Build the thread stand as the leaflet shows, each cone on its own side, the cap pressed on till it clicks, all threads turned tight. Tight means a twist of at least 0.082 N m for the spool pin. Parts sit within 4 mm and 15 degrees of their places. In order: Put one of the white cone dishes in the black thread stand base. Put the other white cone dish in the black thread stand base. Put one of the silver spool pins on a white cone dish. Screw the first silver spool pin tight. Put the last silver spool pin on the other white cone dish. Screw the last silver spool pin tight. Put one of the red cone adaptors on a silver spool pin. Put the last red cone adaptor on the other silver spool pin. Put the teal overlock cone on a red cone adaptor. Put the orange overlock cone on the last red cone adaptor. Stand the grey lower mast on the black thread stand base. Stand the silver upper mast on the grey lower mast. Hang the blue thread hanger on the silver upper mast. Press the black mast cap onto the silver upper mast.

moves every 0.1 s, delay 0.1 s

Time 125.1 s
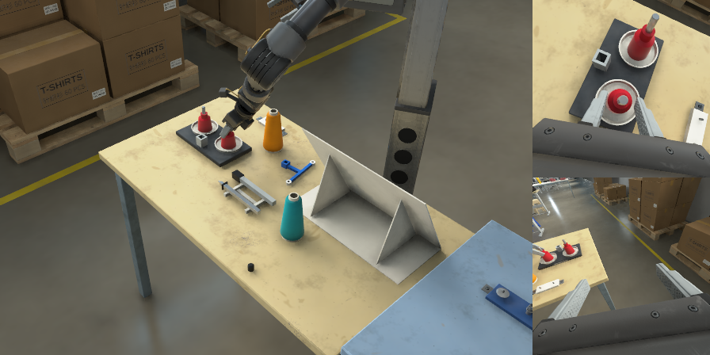C540 R510742784416542466459490590110e620683829 L470786648458585532561500579045e502683577

L511482487501494496500
L517482472501483491500
L521491459502472485540
L522497450502465482500
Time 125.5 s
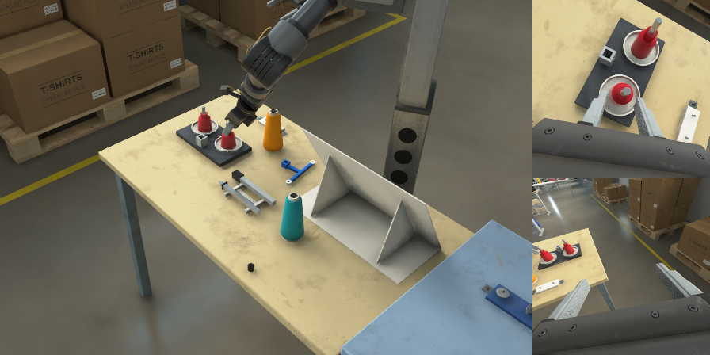C540 R510742784416542466458490590110e620683829 L475780641461588527548495587045e504678569

L520499446501463483500e508482479
L520498443499461484500
L520497443497460486500
L520496443496460488500
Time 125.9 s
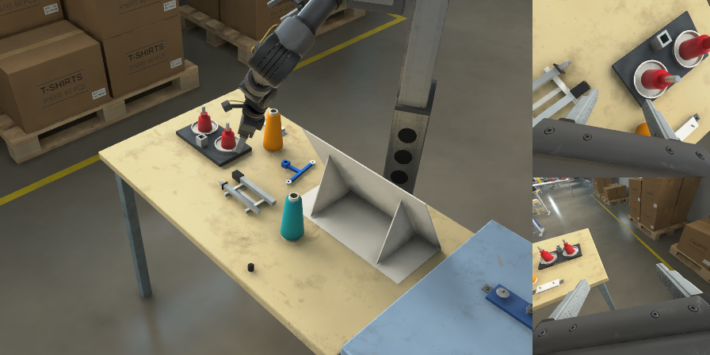C540 R510742784416542466458490590110e620683829 L483779620471595511498488599085e508671561

L521495442495459489500
L522493443494459491500
L522492444493459493500
L523491445492459494500
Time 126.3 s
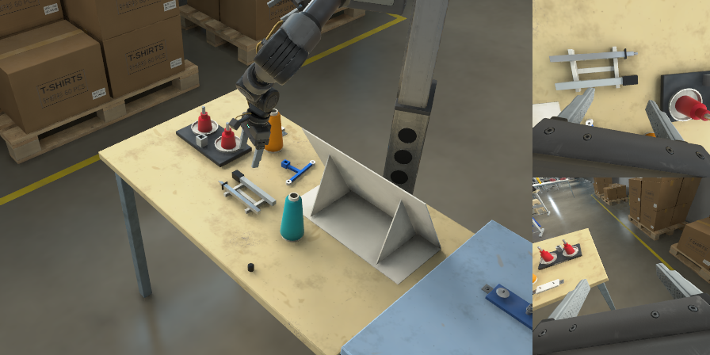C540 R511742784416542466458490590110e620683829 L491777598483598493447497584085e512666555

L524490446492458496500
L526489448491459497500
L527488448489459499500
L529487450488459500500e506488492
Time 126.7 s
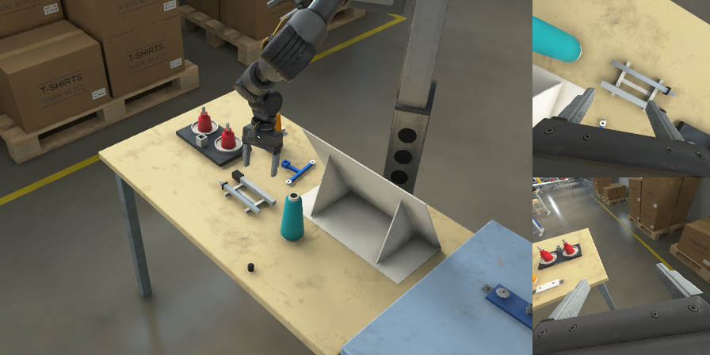C540 R510742784416542466458490590110e620683829 L500773578497597476410508543085e516661550

L531487451488458502500e506488493
L533487452487459503500
L534488455486461504500
L530493464488469504500
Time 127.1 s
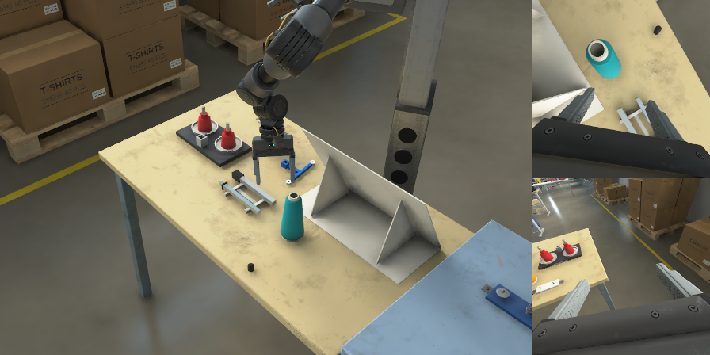C540 R510742784416542466458490590110e620683829 L512768559511592463401507489085e519656547

L524498473490477504500
L514501485494488502500
L505500495498495501500
L500500500
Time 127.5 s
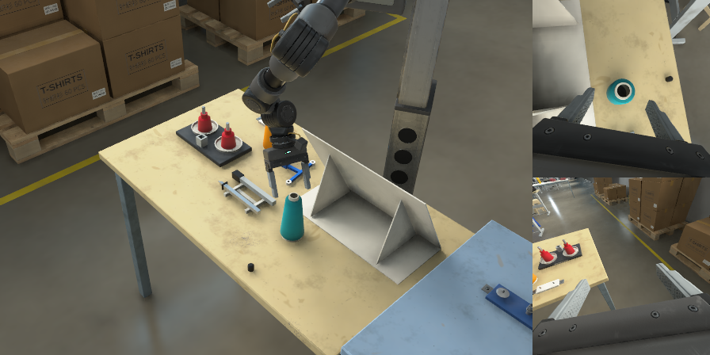C540 R511742784416542466458490590110e620683829 L520767549518588457408500462085e521656546

L500500500500500500500
hold
L501504499
L501512497
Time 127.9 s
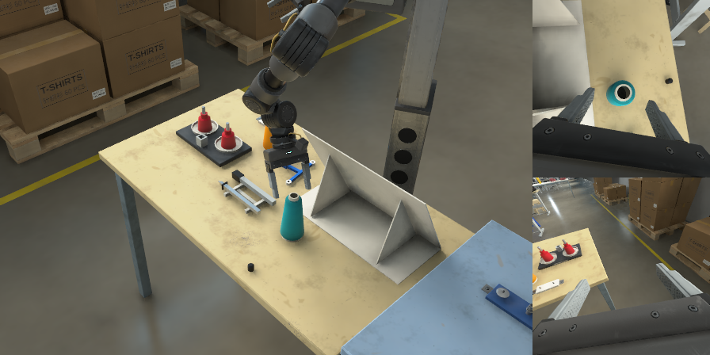C540 R511742784416542466459490590110e620683829 L520767549518588457408500461085e521656546

L501519495
L502522493
L502521493
L503519493
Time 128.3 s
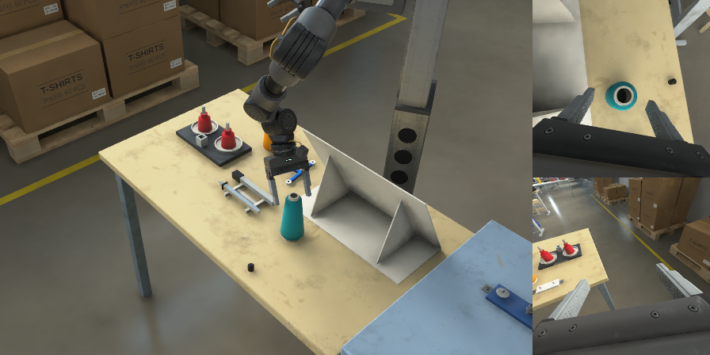C540 R510742784416542466458490590110e620683829 L521774547518588457408500461085e520660547

L502513495
hold
hold
hold
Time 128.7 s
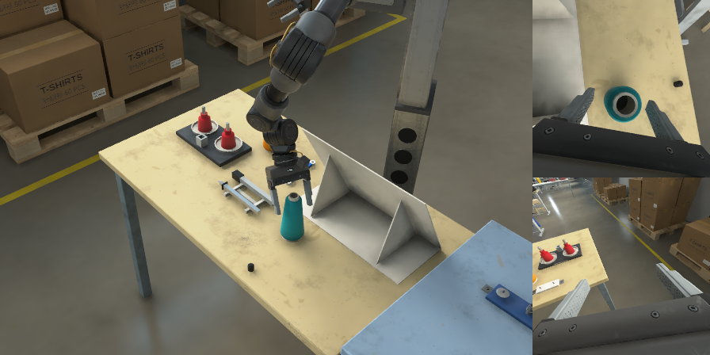C540 R511742784416542466458490590110e620683829 L522779546518588457408500461085e520662548

L499500500500500500460
L500500500500500500460
L500500500500500500460
hold
L500500500500500500468
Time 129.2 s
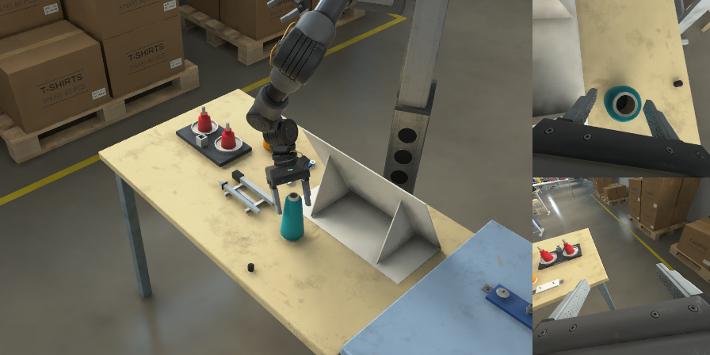C540 R510742784416542466459490590110e620683829 L522779546518588457408500461063e520662548

hold
hold
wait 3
L496490502500502500500
L491481507501506500500
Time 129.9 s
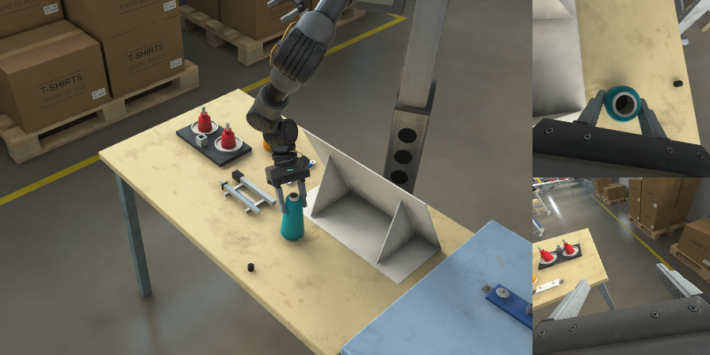C540 R510742784416542466459490590110e620683829 L521778546518588457407500462052e520662548

L479474518502514500500
L471474529503522500500
L464476538503527501500
L463478543503530502500
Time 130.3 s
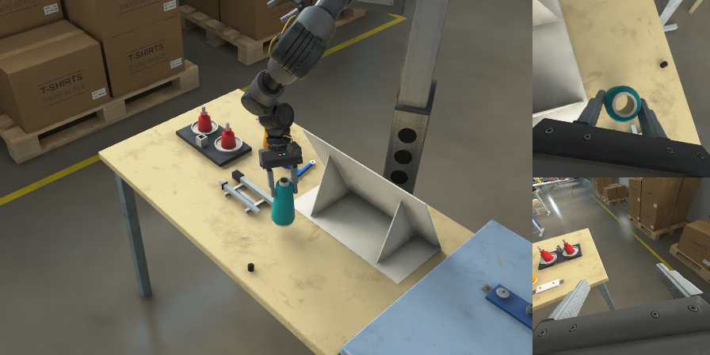C540 R511742784416542466459490590110e620683829 L511768555506590457401501487052e519657547

L463480546503531503500
L464481548503532503500
L467482549503532504500
L469482551503531504500e484502510
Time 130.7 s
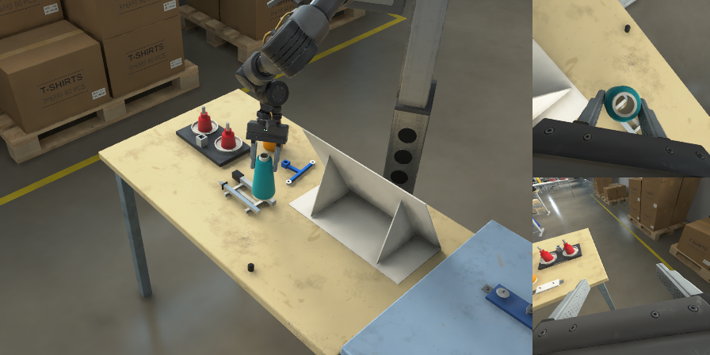C540 R510742784416542466459490590110e620683829 L497760574485591462404497529052e514659551

L470482552504531504500
L471483554504531504500
L473484554503531504500
L474484555503531504500
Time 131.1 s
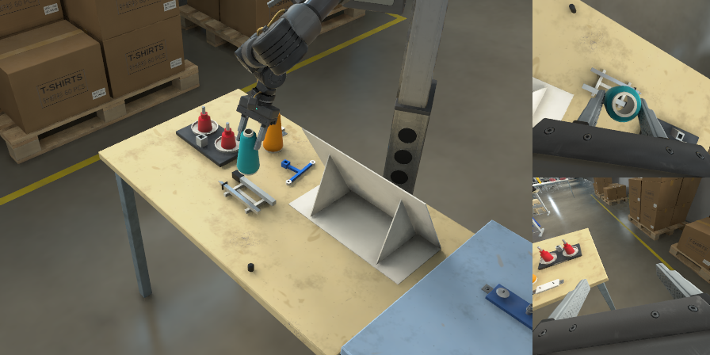C540 R510742784416542466459490590110e620683829 L486754594467592477425490565052e509660555

L476484556503531503500
L477484557502530503500
L480485557501530503500
L481487557499530502500e478505525
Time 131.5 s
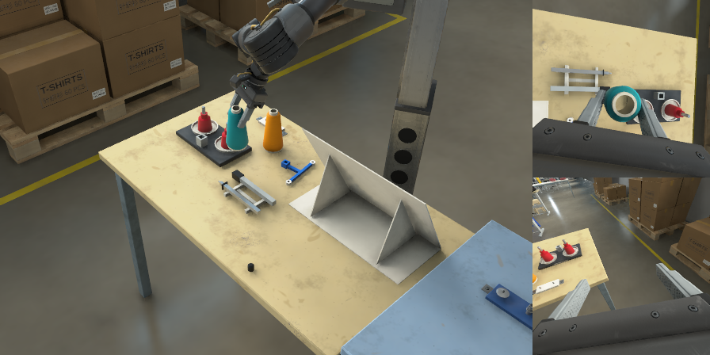C540 R511742784416542466459490590110e620683829 L477748616458590494457486589052e503662561

L483489557496529502500
L484491558494529502500
L487496556492528503500
L490502549490525504500e469505549
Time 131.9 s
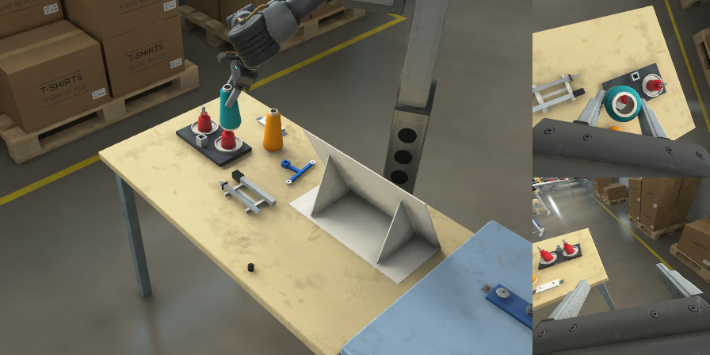C540 R510742784416542466459490590110e620683829 L471744638455589505495492600052e492665575

L495509533492518503500e479503537
L497513517495510502500e491504519
L500511504
L501505500
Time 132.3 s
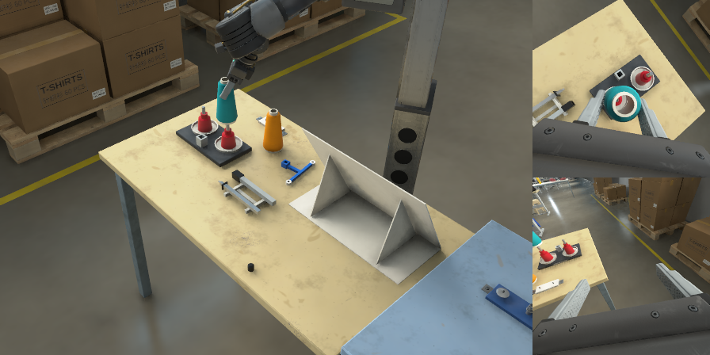C540 R510743784416542466459490590110e620683829 L469748647454588505512500599052e486666585

hold
hold
hold
hold
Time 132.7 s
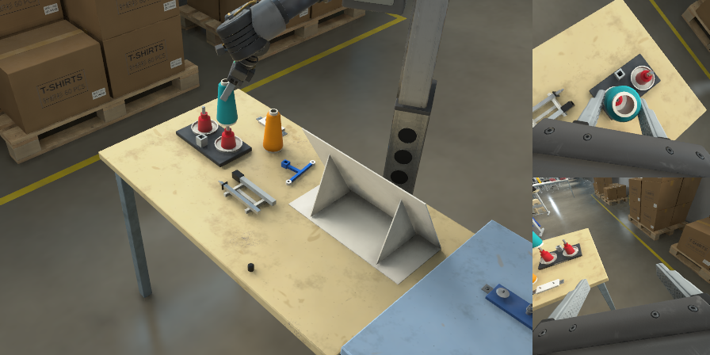C540 R510742784416542466458490590110e620683829 L469749647454588506513500599052e487667585

L501502500
L502504500
L502506500
L501507501
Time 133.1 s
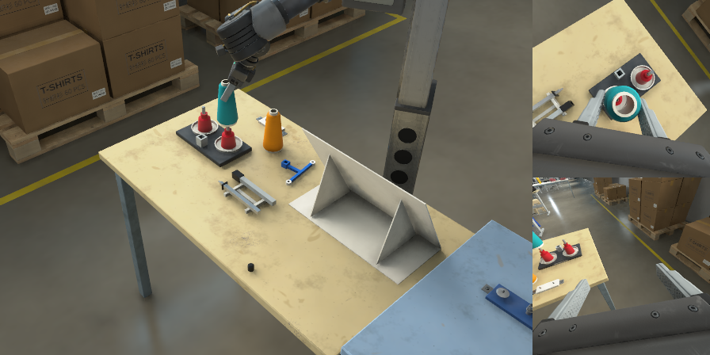C540 R511742784416542466459490590110e620683829 L470750647454588506512500599052e487668585

L501515501
L500524501
L500535499
L500541499
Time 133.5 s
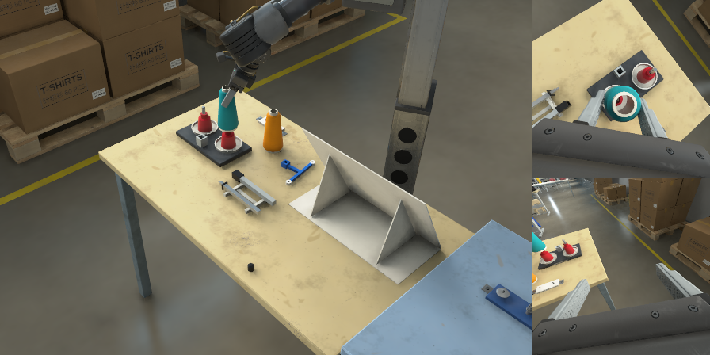C540 R511742784416542466459490590110e620683829 L470759648454588505512500599052e490673583

L501537498
L500529500
L500521500
L501516501
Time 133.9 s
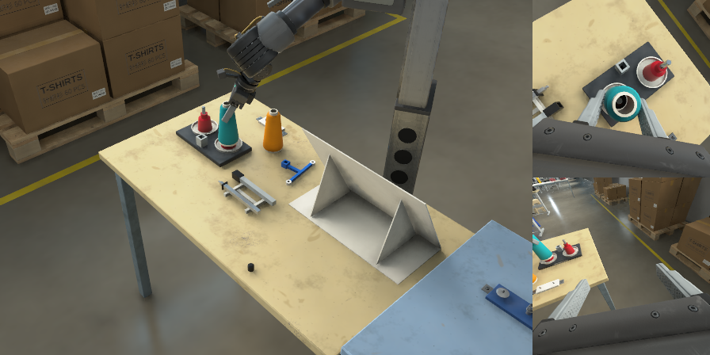C540 R510742784416542466458490590110e620683829 L470771647454588506512500599052e494679583

L501508500
L500503500500500500528
hold
hold
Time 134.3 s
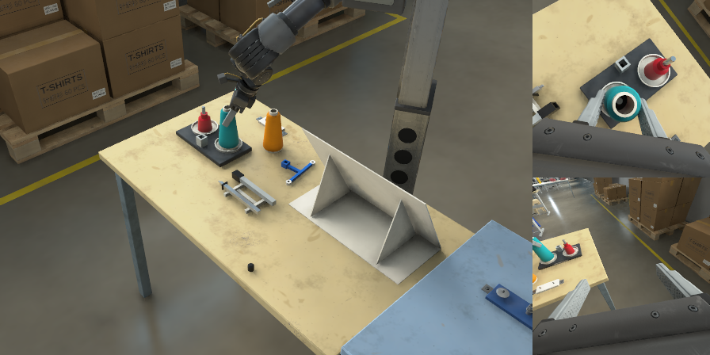C540 R511742784416542466459490590110e620683829 L470774647454588506513500599062e494680584

hold
hold
hold
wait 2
L507490499
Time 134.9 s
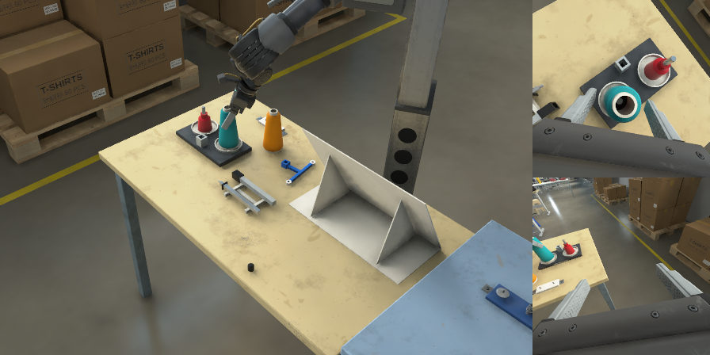C540 R511742784416542466459490590110e620683829 L470774647454588506513500599080e494680584

L516482498e500494494
L534483497501499501500e504498492
L549491498501498501505
L560495500502495502500
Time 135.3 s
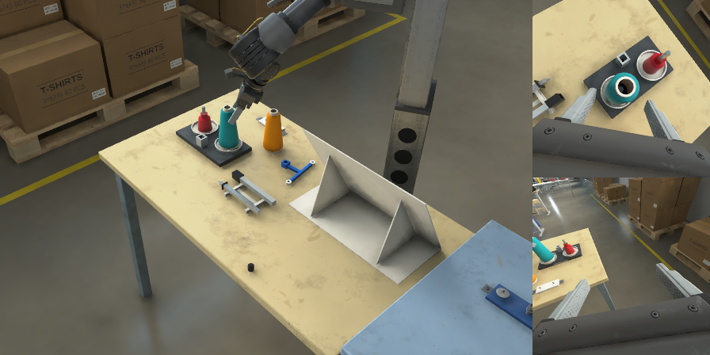C540 R510742784416542466458490590110e620683829 L481768647453588506512499599080e496679581

L559492504503493502500
L554491507502492501500
L546491508501492500500
L540494505499492499500e536533498
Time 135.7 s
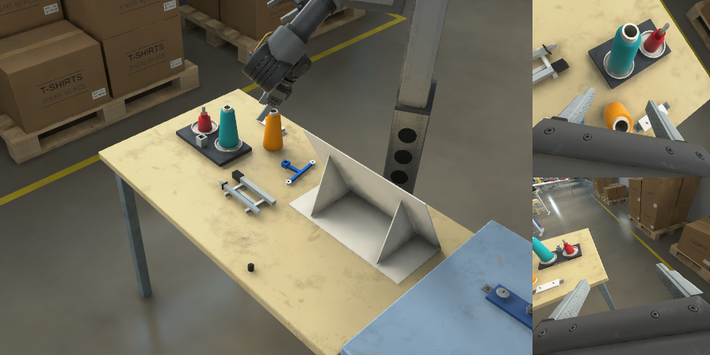C540 R510742784416542466458490590110e620683829 L502765648451587503502497600085e509692577

L532501506498494499500e518522508
L523509504497496498500e513519510
L512510503
hold
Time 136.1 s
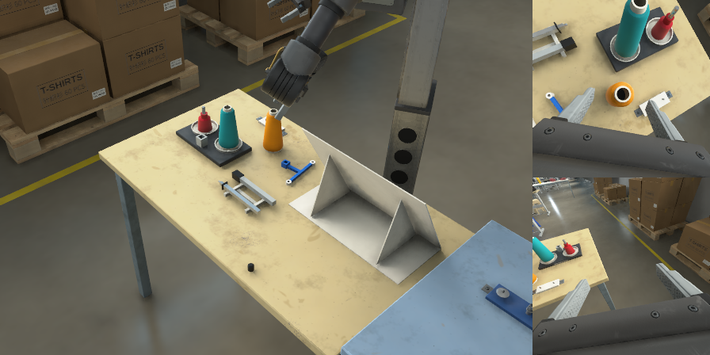C540 R511742784416542466459490590110e620683829 L512767650453588498495500600085e515699580

hold
hold
L497508499
L493516500
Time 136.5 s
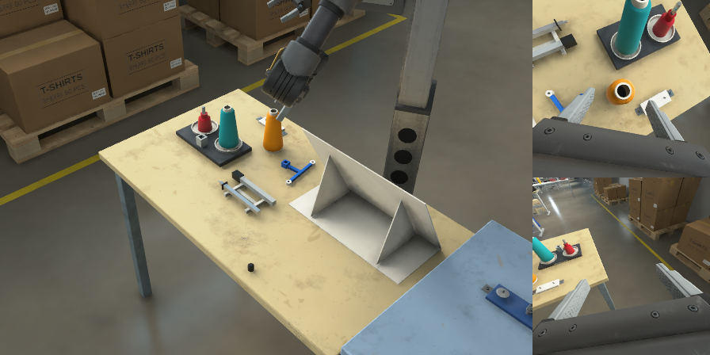C540 R511742784416542466458490590110e620683829 L512768650453588498496500600085e514699581

L491521501
L491522501
L492520500
L493517500
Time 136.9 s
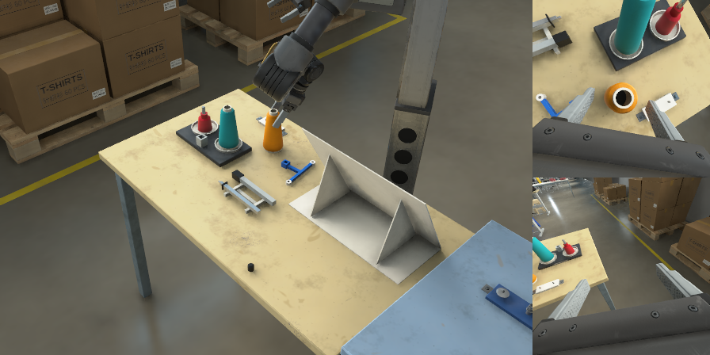C540 R510742784416542466459490590110e620683829 L508776650453588498496500600085e507697587

L496510499
hold
hold
L500500499500500500460
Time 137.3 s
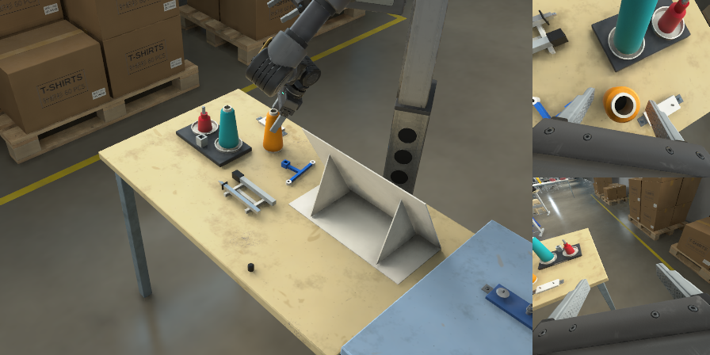C540 R510742784416542466459490590110e620683829 L507778650453588498496500600085e504696589

L500500500500500500460
L500500500500500500460
L500500500500500500460
L500500500500500500473
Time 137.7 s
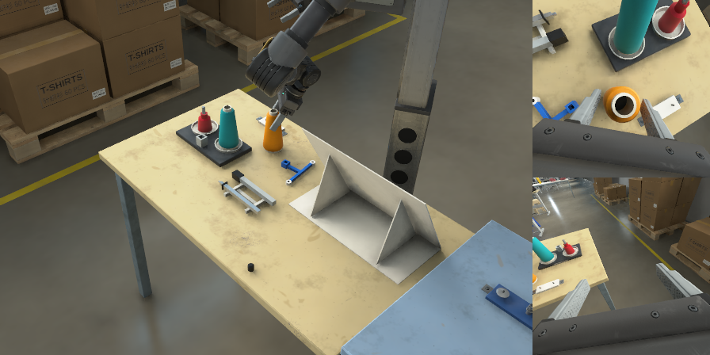C540 R510742784416542466459490590110e620683829 L507779650453588498496500600053e504696589

hold
hold
hold
L496490503
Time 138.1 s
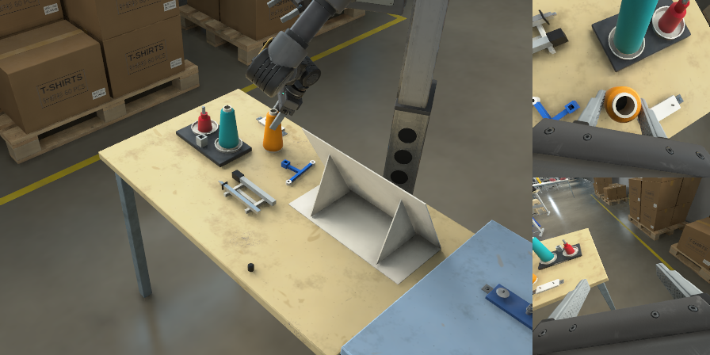C540 R511742784416542466459490590110e620683829 L507779650453588498496500600052e504696589

L489480507502502500500
L476473514505505502500
L463470523508508504500
L453469529508510504500
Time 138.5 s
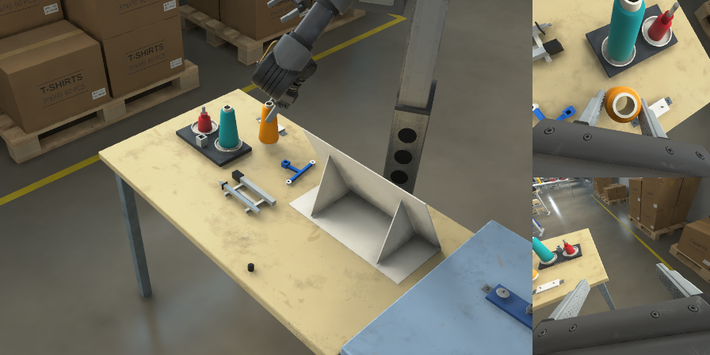C540 R511742783416542466459489590110e620683829 L499769655451587506501494600052e504693586

L453469529508511502500
L453466526508512502500e475467498
L454464523507513502500e475465499
L453465519503514501500e475466503
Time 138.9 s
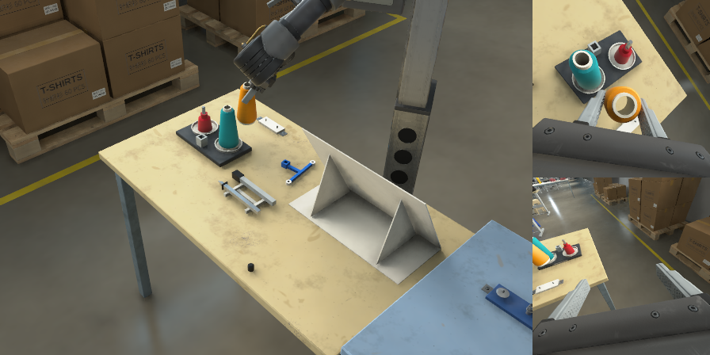C540 R510742784416542466459490590110e620683829 L481757666451584522517485597052e495682585

L452466517500514500500e476468507
L450470513495514499500
L448474510491514499500
L449486506489513500500
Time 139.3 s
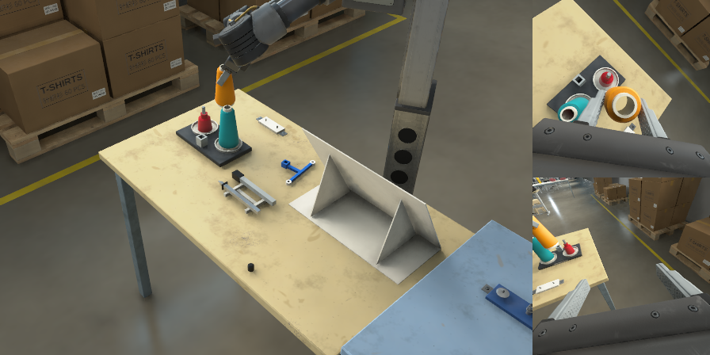C540 R510742784416542466459490590110e620683829 L462746671456586527536489593052e485670590

L452497502489511501500
L469510500492507501500
L484514499
L496512499498501500500
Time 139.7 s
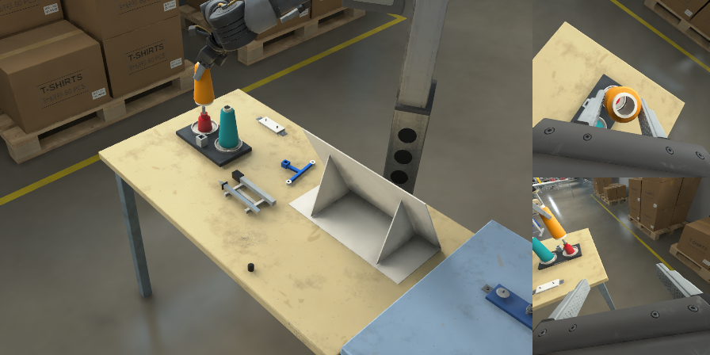C540 R510742784416542466459490590110e620683829 L448747672458588522546499589052e481667596

hold
hold
L501500500
hold
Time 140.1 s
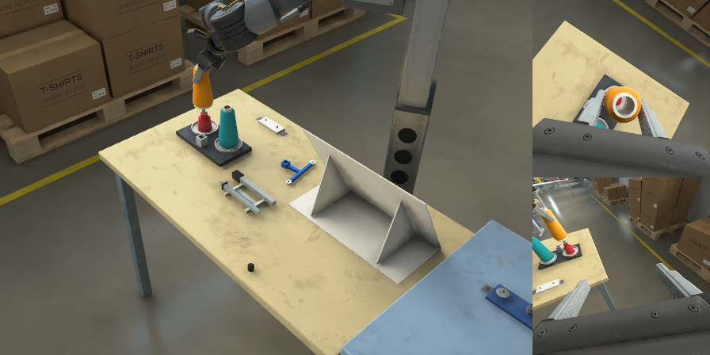C540 R511742784416542466458490590110e620683829 L448749672459588522546500589052e481668596

hold
hold
L501500500
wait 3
L500502500
L500504499
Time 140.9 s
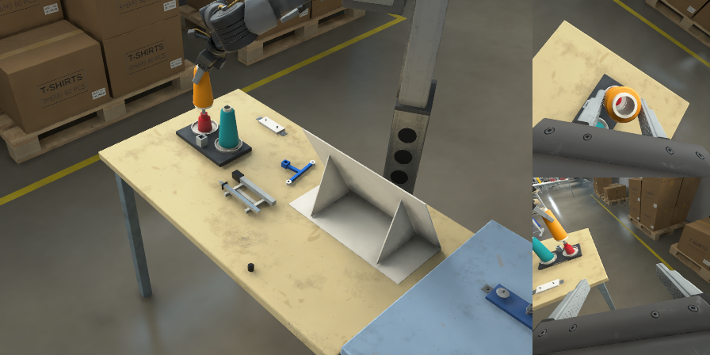C540 R510742784416542466459490590110e620683829 L448749672459588522546500589052e482668596

L500506499
L500507500
L500514500
L501524500
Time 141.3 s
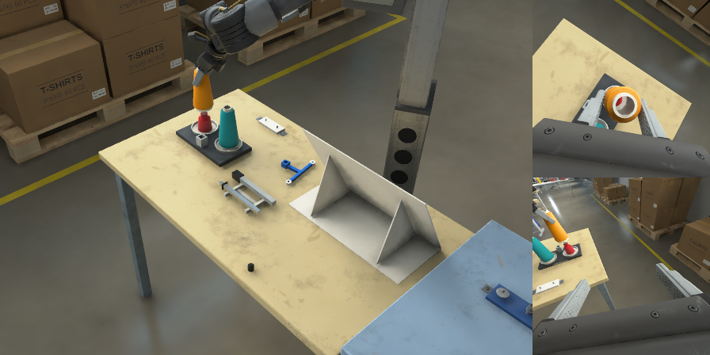C540 R511742784416542466459490590110e620683829 L448752672459588522546500589052e482670596

L501535500
L501541500
L500537499
L500530499
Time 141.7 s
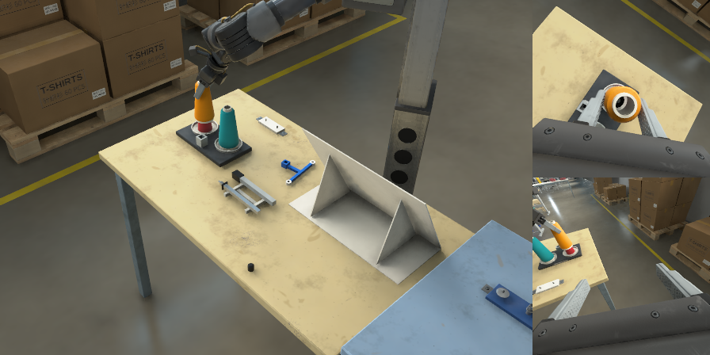C540 R510742784416542466459490590110e620683829 L448767672459589521546500589052e485677599

L500521500
L501516500
L500508500
L500503500500500500528
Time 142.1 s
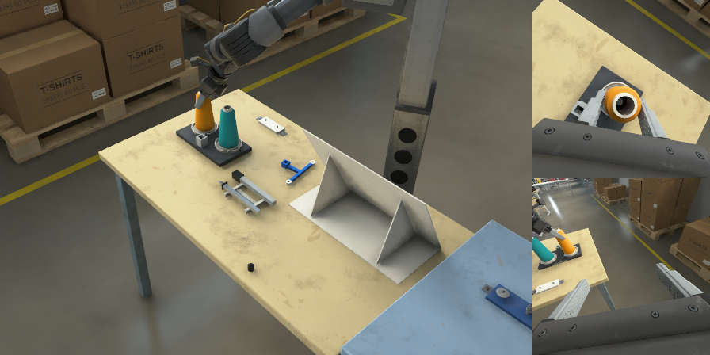C540 R511742784416542466459490590110e620683829 L448773672458588522546500589052e487681600

hold
hold
hold
hold
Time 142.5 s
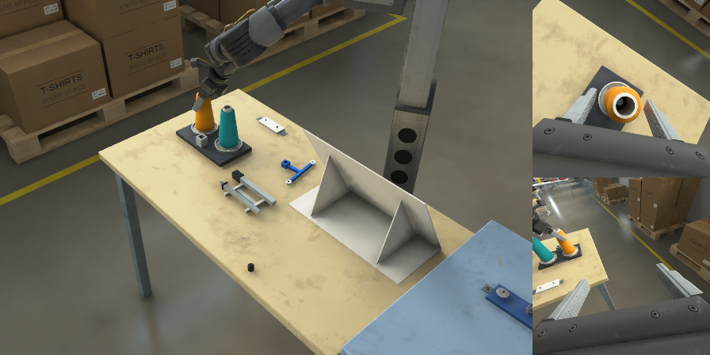C540 R510742784416542466459490590110e620683829 L448774672459588522546500589080e487681600

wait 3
L504490498e498492494
L509478495e497487487
L515464489501498499500e497480478
L519459482503495496462
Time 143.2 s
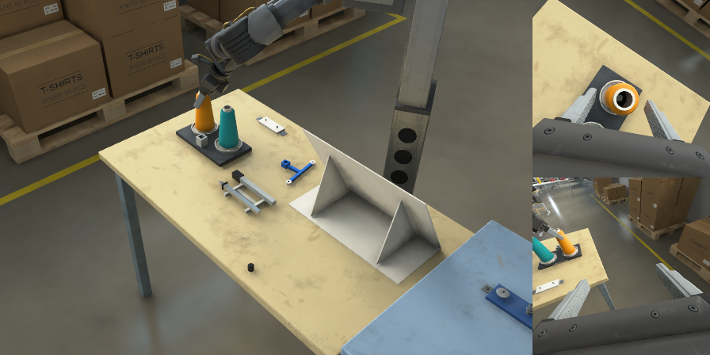C540 R510742784416542466458490590110e620683829 L451767670459588522545499589080e486677596

L519466468506486490500
L516481455508477484500
L512496447508469482500
L510504447508464483500
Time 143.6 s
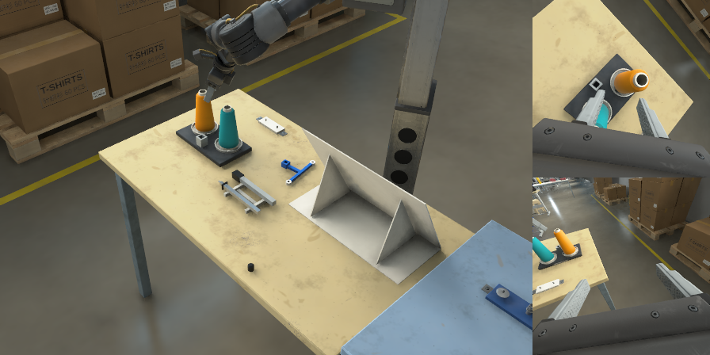C540 R511742784416542466458490590110e620683829 L457757655468593520519485597042e489670582

L509508451505461485500
L510509455502459487500
L509509461499460490500
L510510465496461491500e499501502
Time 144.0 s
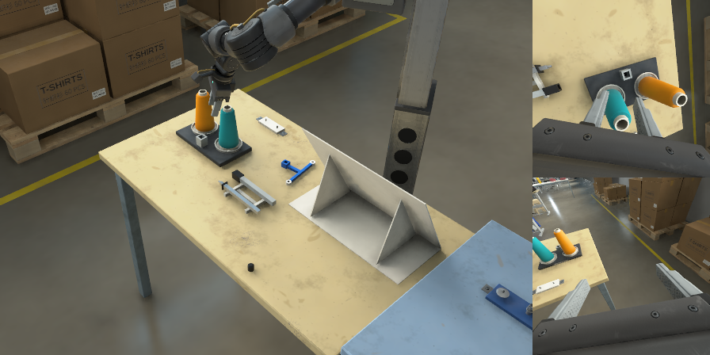C540 R511742784416542466458490590110e620683829 L461760637477597510464482592042e494669575

L509510469493462493500
L509510472491463493500
L510510475490464494500
L511510476489464494500e486501523
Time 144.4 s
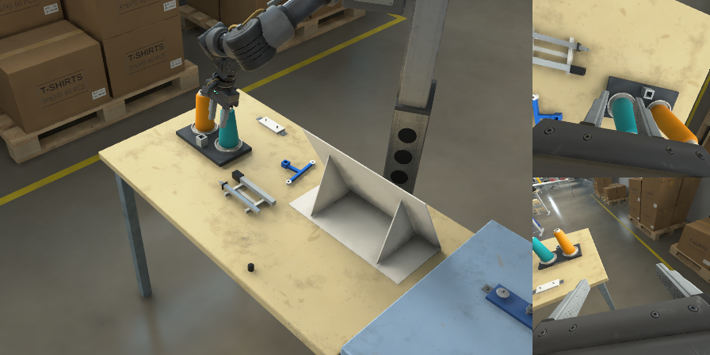C540 R510742784416542466459490590110e620683829 L465764626485599491424495564042e492671579

L512510478489465495500e481494527
L512510479488465495500e479490530
L513511481487465496500e480492533
L513511481486465496500e482494534
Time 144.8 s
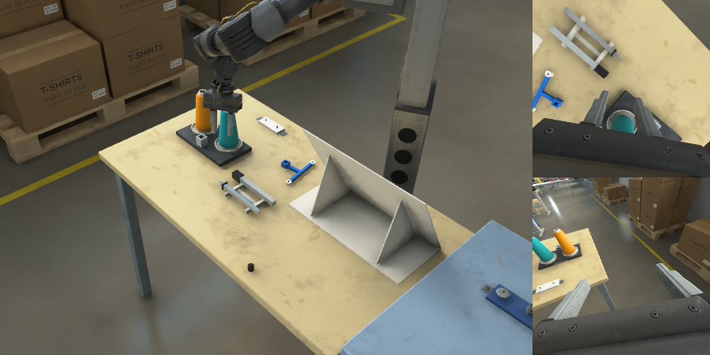C540 R510742784416542466459490590110e620683829 L470769618501596472403507522042e485669589

L514512482486466497500e485497533
L515513482486466497500e488500533
L516517482486465498500e492505532
L517521481486465499500e499516528
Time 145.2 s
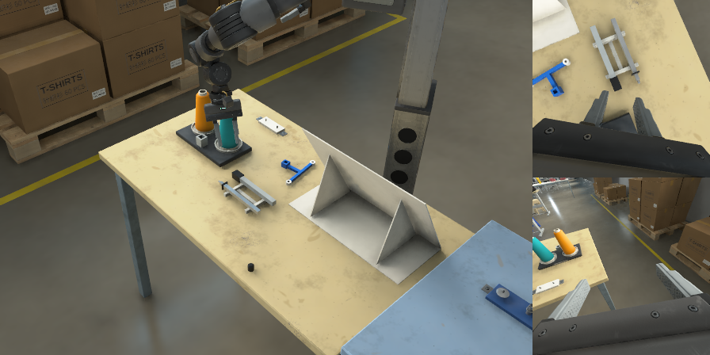C540 R511742784416542466459490590110e620683829 L475774610520589460404511474042e480669602

L519528481486467500500
L522533480486470501500
L520532483489478501500
L514525487493486501500
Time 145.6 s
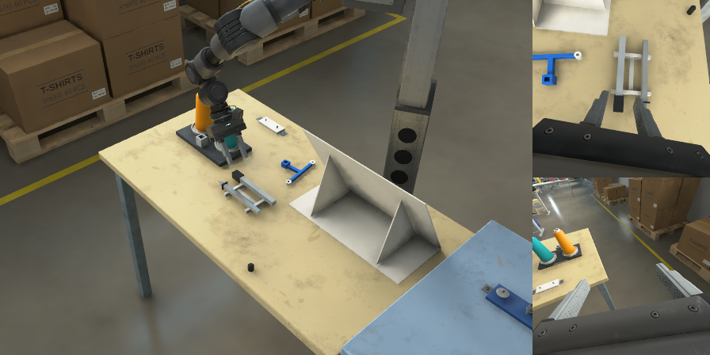C540 R510742784416542466459490590110e620683829 L483786603537582456422502438042e484680610

L508515493497493501500
hold
hold
hold
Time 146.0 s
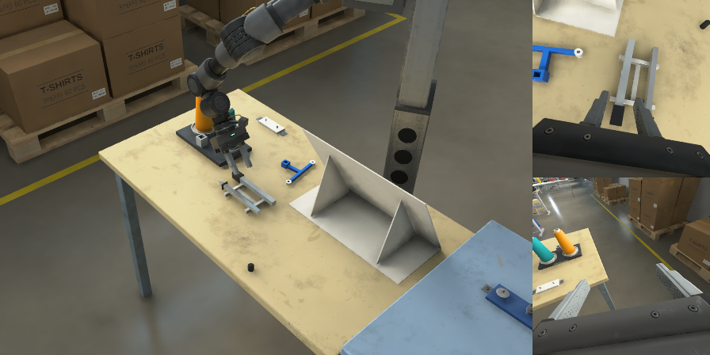C540 R511742784416542466459490590110e620683829 L485789601539581456426500433042e486684612

hold
hold
hold
L499499500
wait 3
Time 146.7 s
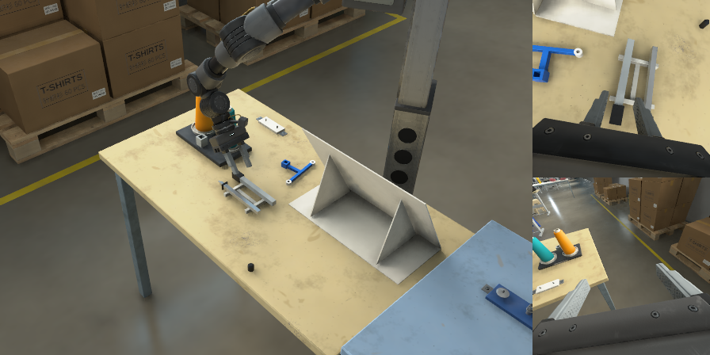C540 R510742784416542466459490590110e620683829 L485789601539581456426500433042e486684612

L502508497
L505515495
L507521492
L506520493
L506519493
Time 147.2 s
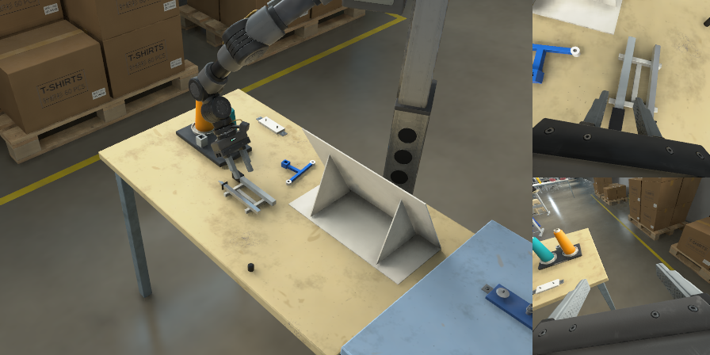C540 R511742784416542466459490590110e620683829 L486795599539581456426500433042e489689615

L506516494
L504510496
hold
hold
